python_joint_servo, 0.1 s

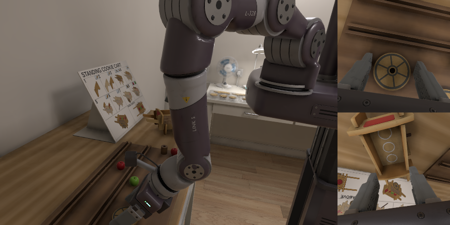R joints -7 35 27 108 -56 -17 23, 459 -88 138, 31 28 -91, -65 76 1, 53. L joints 59 69 13 112 -41 -50 167, 349 448 27, 64 9 -76, 15 -99 1, 73. Torso joints 863. Base. Camera 114 819 432, 34 -88 -33, -92 -38 7
right.servo_j([-0.114, 0.610, 0.466, 1.879, -0.982, -0.296, 0.407])
right.gripper.move(0.053)
left.servo_j([1.023, 1.208, 0.226, 1.953, -0.712, -0.877, 2.906])
left.gripper.move(0.073)
torso.move(0.863)
base.move(0.000, 0.000, 0.000)

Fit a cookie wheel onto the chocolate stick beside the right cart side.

left.servo_j([1.023, 1.209, 0.224, 1.951, -0.714, -0.875, 2.909])
left.gripper.move(0.069)
